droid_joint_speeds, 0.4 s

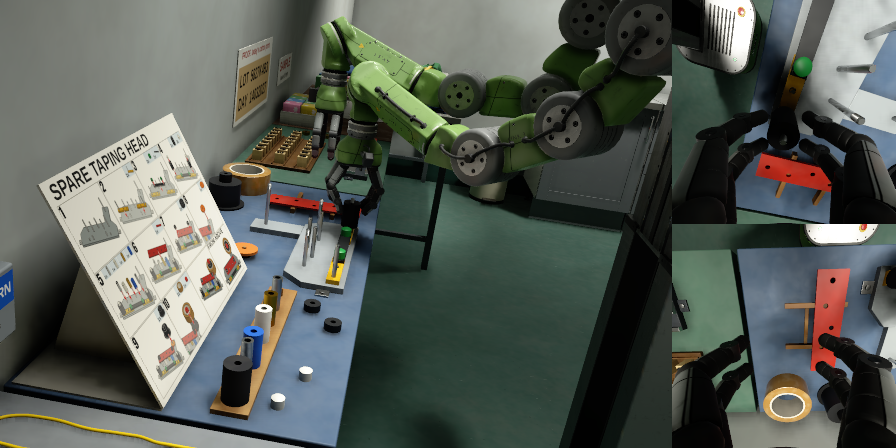R joints 17 14 57 38 125 141 18, 571 -352 129, -1 0 -100, 0 100 0, 77, tips 18 -46 147, 18 47 147, -18 46 147, -18 -46 147. L joints -41 30 17 61 128 137 5, 482 -155 67, 0 0 -100, 96 27 0, 37, tips 19 27 146, 18 -25 146, -18 -26 146, -18 26 146. Torso joints 773. Base. Camera 416 1180 525, 7 -93 -35, -98 -12 13

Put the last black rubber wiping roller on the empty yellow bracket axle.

[0.00, 0.00, 0.00, 0.00, 0.00, 0.00, 0.00, 0.39, 0.000, 0.000, 0.000, 0.000, 0.000, 0.000, 0.000, 0.000, 0.000, 0.000, 0.000, 0.000, 0.05, -0.13, 0.41, -0.03, -0.42, 0.54, -0.48, 0.66, 0.000, 0.000, 0.000, 0.000, 0.000, 0.000, 0.000, 0.004, 0.000, 0.000, -0.005, 0.001, 0.000, 0.000, 0.000, 0.000]
